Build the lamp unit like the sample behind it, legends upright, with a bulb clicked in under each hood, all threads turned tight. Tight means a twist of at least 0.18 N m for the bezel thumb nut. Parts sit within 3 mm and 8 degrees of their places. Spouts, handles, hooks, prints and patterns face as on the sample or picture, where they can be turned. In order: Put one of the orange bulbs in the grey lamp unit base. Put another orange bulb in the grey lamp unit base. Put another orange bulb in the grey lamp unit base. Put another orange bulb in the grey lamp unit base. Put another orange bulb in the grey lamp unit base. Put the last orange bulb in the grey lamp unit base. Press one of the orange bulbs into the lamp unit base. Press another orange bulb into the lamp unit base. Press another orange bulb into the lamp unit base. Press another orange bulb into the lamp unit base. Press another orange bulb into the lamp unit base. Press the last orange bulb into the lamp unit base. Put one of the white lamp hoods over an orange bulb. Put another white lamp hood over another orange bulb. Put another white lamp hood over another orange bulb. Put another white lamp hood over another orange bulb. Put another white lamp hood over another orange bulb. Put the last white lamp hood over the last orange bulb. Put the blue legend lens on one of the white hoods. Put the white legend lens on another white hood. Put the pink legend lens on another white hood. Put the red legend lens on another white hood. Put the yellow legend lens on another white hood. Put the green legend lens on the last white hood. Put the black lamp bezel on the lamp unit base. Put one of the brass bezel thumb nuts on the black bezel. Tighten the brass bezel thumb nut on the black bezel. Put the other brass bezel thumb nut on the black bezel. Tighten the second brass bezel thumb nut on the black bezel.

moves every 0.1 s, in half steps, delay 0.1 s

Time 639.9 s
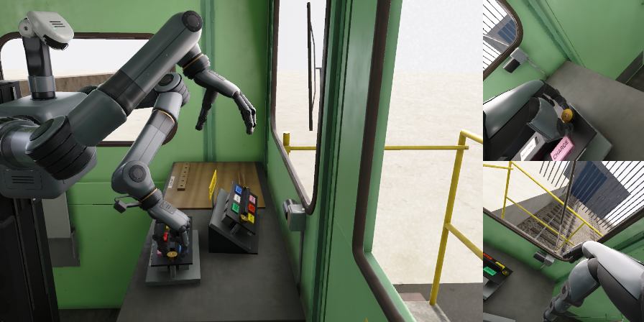C518 R493558487499600500600501496096t517487622i529606623m506607625r482607621e424553424 L460639482500600499400500506013t517475624i525433625m506457564r487458557e449549567

L496498499502390500500t501501500e475538421
L496500501502390500500m500500501r500500501
L496498499502392498500m500500504r500501505
L496498499502416498500m500500504
L496500499500460500500m500500504
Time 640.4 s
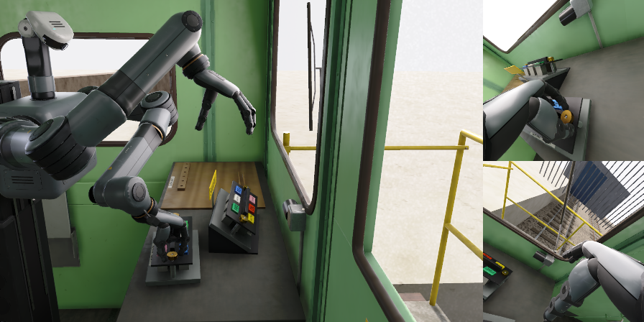C518 R493557487499600500600501496096t517487622i529606623m506607625r482607621e424553424 L460639482500600500441500420016t517477624i525431625m506457567r487459559e442560548

L498500500500490500500i500499500m500500505r500500504
Lm500500505r500500504
Lt499500500m500500504r500500504
Lt500495500i500504500m500499503r500500503
hold
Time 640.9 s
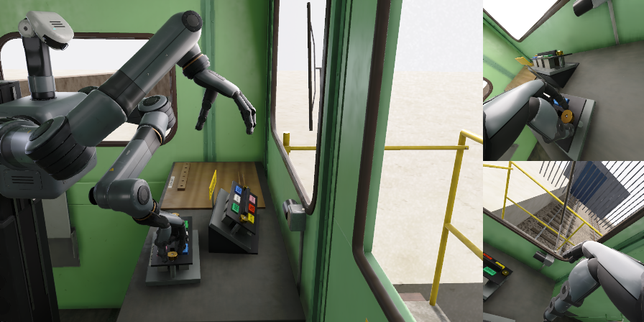C518 R493557487499600500600501496096t517487622i529606623m506607625r482607621e424553424 L459639482500600500449500414016t517477624i526431625m506457573r487460565e441563545

L502500500500512500500t500495500
L502500502500530500500t500496499i500503499
L503500504500554500500t502483495i499515495m500500498r500500498
L503500504500576500500t503471489i498526489m500500497r500500497e521464543
L505500503500590500500t504464484i497532484
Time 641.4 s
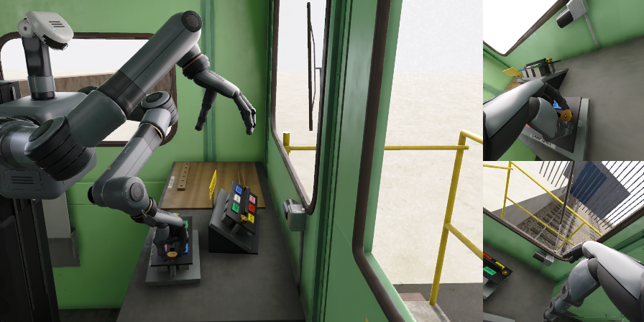C518 R493557486499600500600501496096t517487622i529606623m506607625r482607621e424553424 L460639482500600500421500439009t516472623i525437624m506456573r487459565e444559551

L505500503500596502500t505464484i497532484m500500497r500500497e522456561
L503500504500596502500t507467485i498529485m500500497r500500497
L505498505500596500500t508472489i498525488m500500497e518462572
L505500505498598500500t509477492i499520492m500500497r500500497
L505500503498598502500t508483495i499515495m500500497
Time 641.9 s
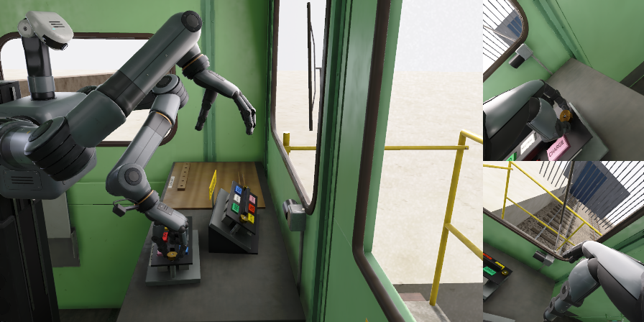C518 R493557486499600500600501496096t517487622i529606623m506607625r482607621e424553424 L460639481501600500401500514007t513470623i525438624m506456569r487459561e448550563

L505500503500576502500t507487496i499510496m500500497r500499497e507484558
L503500504500538500500t505490497i499508497m500500497r500499497
Lt502493498i499506498m500500497
Lt501489497i499511496r500499499
Lt502479493i498520492
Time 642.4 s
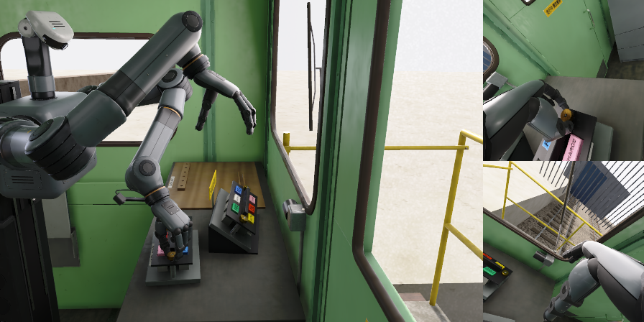C518 R493558486499600500600501496096t517487622i529606623m506607625r482607621e424553424 L460639482501600500416500554009t518472623i525435624m506456564r487458557e450547575

Lt501489497i499510497m500500501
Lt501500500i500499500m500500501r500501500
L502500502500474500500t501501500i500498500
L500500502500432500500t501502500i500498500e494512452
L498500500500402500500t500502500i500498500
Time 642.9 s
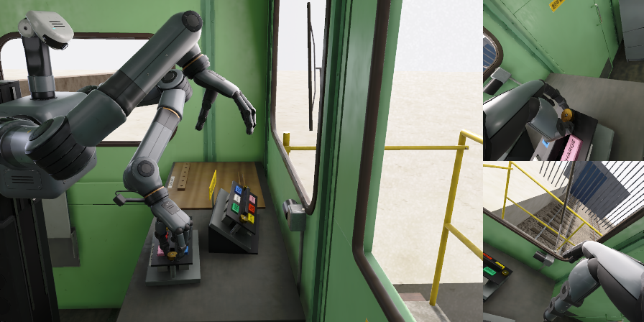C518 R493557487499600500600501496096t517487622i529606623m506607625r482607621e424553424 L461639482500600500406500534012t518473623i525434624m506456565r487459557e449549571

L496498499500392500500t500501500e485530419
L495498497502392498500
L495498497502392498500i500501500e475540419
L494500499502392500500i500501500
L496500501502390500500t501499499e469546432
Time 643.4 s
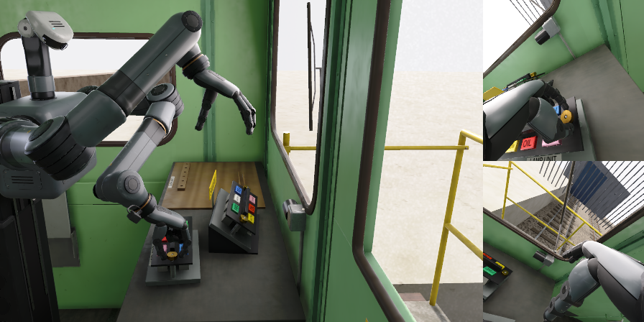C518 R493558487499600500600501496096t517487622i529606623m506607625r482607621e424553424 L460639482500600499420500440014t517476623i525433624m506456565r487459557e444558551

L496500501502414500500t501498499
L498500498502458500500
hold
Lt501499500
L500498502
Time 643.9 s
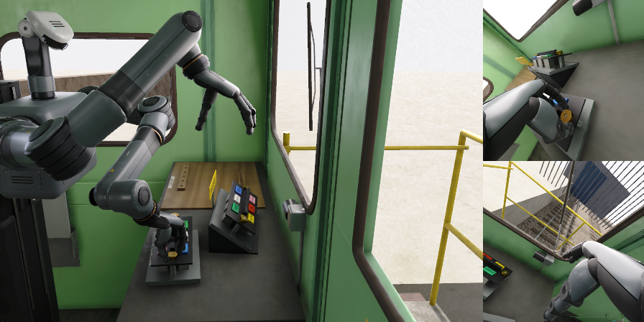C518 R493558487499600500600501496096t517487622i529606623m506607625r482607621e424553424 L459639482500600500449500414013t518474622i525434624m506456565r487459557e441563545

Lt499503501i500501501m500501510r500501510
hold
L500500500500512500500i500502501
L500500500498532500500t500494500i500504499r500500502
L500500502498554500500t501476494i498520492m500499498r500500498
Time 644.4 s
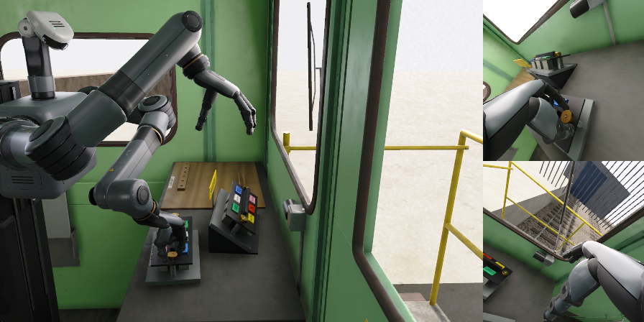C518 R493558487499600500600501496096t517487622i529606623m506607625r482607621e424553424 L459639482500600500440500420014t517476623i525435625m506457575r487460567e442562547

L503500504500576500500t499496500i500501500m500499500r500499500e521464543
L502500502500590500500t500491498i499510497r500500499
L502500502500596500500t503476492i498524490m500500498r500500498e522458561
L503500504500596500500t505465485i497535482r500500497
L502500502500596502500t505468487i497531484m500500497r500500497e517466570
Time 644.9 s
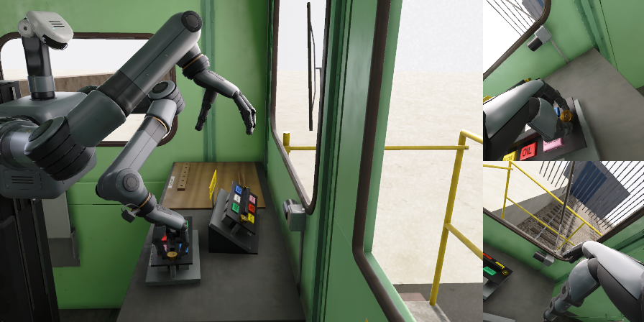C518 R493558487499600500600501496096t517487622i529606623m506607625r482607621e424553424 L460639482500600500402500479009t515472623i525438624m506456573r487460565e446554557

L502500502500596502500t506471489i498528486m500500497r500500497
L503500504498596502500t507476492i498524490m500500497r500500497e512476575
L503500504498576500500t508481495i499519493m500500497
L501500504498538500500t507487496i499514495m500500497r500500497
Lt505491498i499511497m500500497
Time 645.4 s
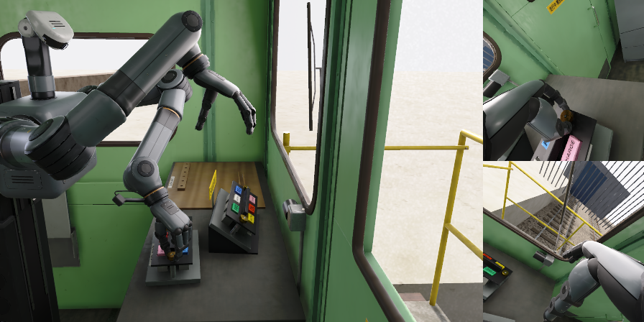C518 R493557487499600500600501496096t517487622i529606623m506607625r482607621e424553424 L460639481501600500415501553008t516472623i525437625m506456568r487460560e450548574

Lt503494499i499509498m500500497r500499497
Lt502496499i499507498m500500497
Lt501497500i499504499m500500499r500499500
L500502502t500499500i500500499m500500502r500501501
L500502502502474500500t500500499i500499500
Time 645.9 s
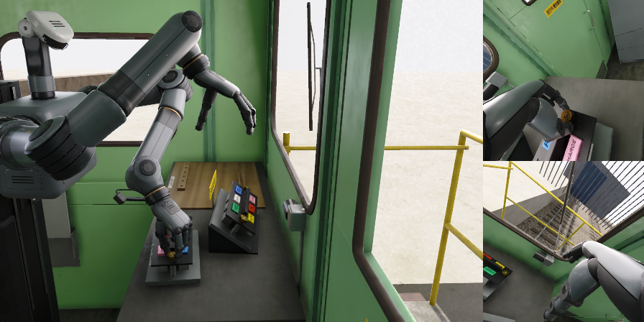C518 R493558487499600500600501496096t517487622i529606623m506607625r482607621e424553424 L460639482500600499416500555010t517473623i525436625m506456565r487459558e450548575

L500500502502432500500t500501500i500499500r500501501e494510450
L498500500500402500500t500502500i500498500
L496498499500392498500t500503500i500498500e483524418
L496500499502390498500t500503500i500497500
L496498499502392498500t500503500
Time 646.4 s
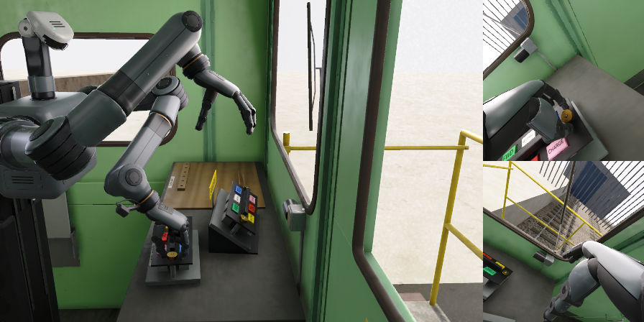C518 R493558487499600500600501496096t517487622i529606623m506607625r482607621e424553424 L460639482500600500403500476015t516476623i525432625m506456567r487460559e447554559

L496498499500392500500t500501500i500498500m500500503r500500503e472542428
L496498499500392500500m500501505r500500505
L496498499502416500500m500500506r500500506
L498500500502458500500t501500500m500500505r500500505
hold
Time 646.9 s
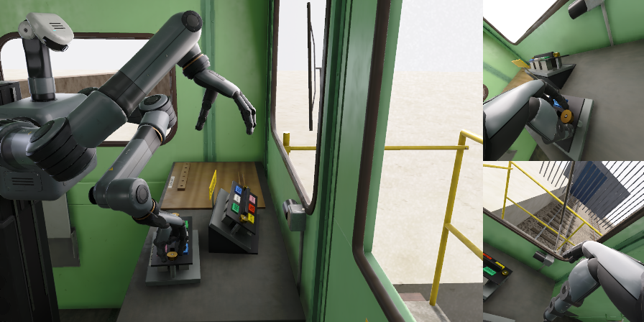C518 R493557486499600500600501496096t517487622i529606623m506607625r482607621e424553425 L459639482500600500448500414017t516477623i526431625m506456573r487460565e441563545

hold
Lr500500501
Lt500496501i500506500
hold
L500500500500512500500t500496500
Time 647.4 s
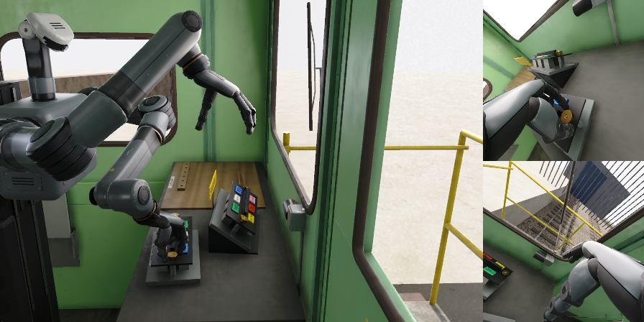C518 R493558487499600500600501496096t517487622i529606623m506607625r482607621e424554425 L459639482500600500449500414013t517475624i525435625m506456574r487460567e441563545

L500500500500530500500t500496499i500504499
L502500502500554500500t501489497i499511496m500500498r500500498
L502500502500576500500t501482495i498519493m500500497r500500497
L502498502500590500500t502481495e523458555
L504498501500594500500t502479493i498520492m500500497r500500497
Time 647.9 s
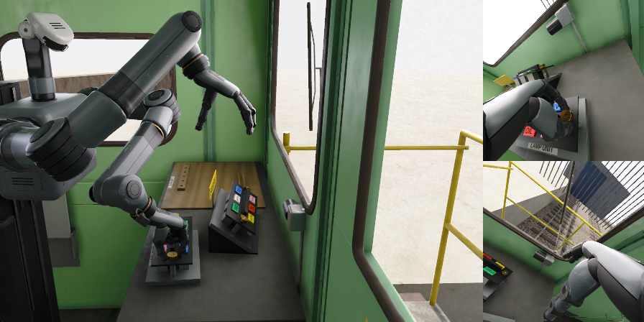C518 R493558487499600500600501496096t517487622i529606623m506607625r482607621e424554425 L460639482500600500416500446009t516472623i525437624m506456572r487460564e444559551

L502498502498596502500t503481494i498518493m500500497r500500497e521462569
L502498502498596502500t504483495i499516494m500500497
L502500502498596500500t504486496i499514495m500500497r500500497e514472573
L502500502498596500500t504488497i499512496m500500497
L502498502500576500500t503490498i499510497m500500497r500500497
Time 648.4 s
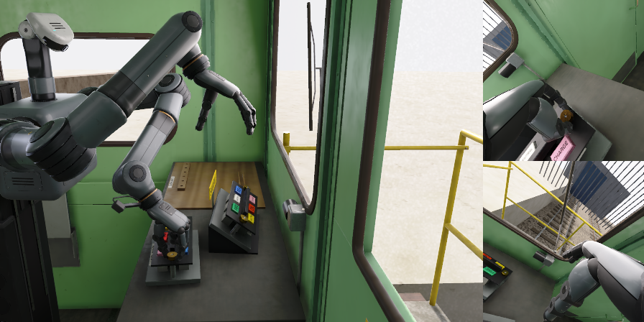C518 R493558487499600500600501496096t517487622i529606623m506607625r482607621e424554425 L460639482500600500408500540009t516472623i525437625m506456567r487460560e449549572

L502498502500538500500t502491498i499510497m500500497r500499498
L500500500i499510497m500500497r500499498
Lt501492498i499509497m500499498
Lt501493498r500499499
Lt501497499i500504499
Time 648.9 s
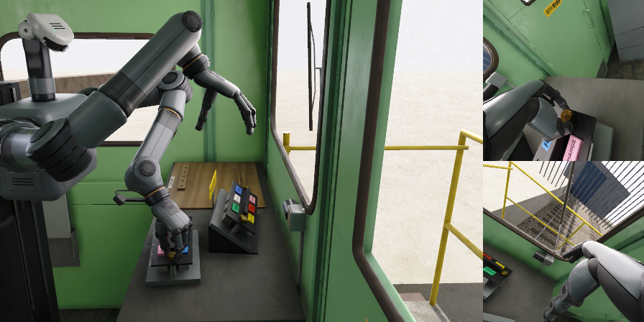C518 R493557487499600500600501496096t517487622i529606623m506607625r482607621e424554425 L460639482501600500416501555010t517472623i525436625m506455564r487459557e450549576

L502500502500498502500t501500500i500501500m500501501r500500501
L500500502500474502500t500501500i500499500m500501501r500501501e497496480
L498498502500432500500t500501500i500498500
L496498501500404498500t500502500i500498500e491522429
L496500499500394498500t500503500i500497500e485528419
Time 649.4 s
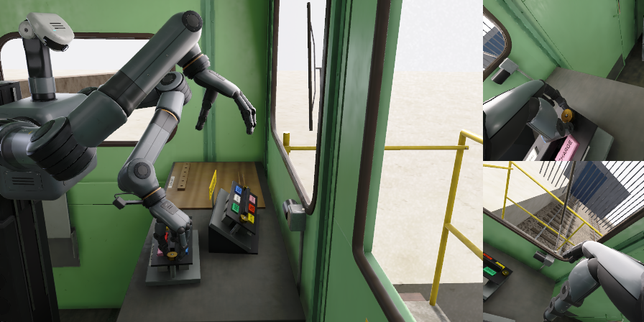C518 R493557487499600500600501496096t517487622i529606623m506607625r482607621e424554425 L460639482499600500403500525012t517474623i525434625m506456564r487459558e449549571

L496500499502392498500t500503500i500497500
L496500501502390500500t500503500e475538419
L496498501502390500500t500501500m500500504r500500503
L496498499502392500500m500500506r500501505
L494500499502416500500t500499500m500500506r500501506
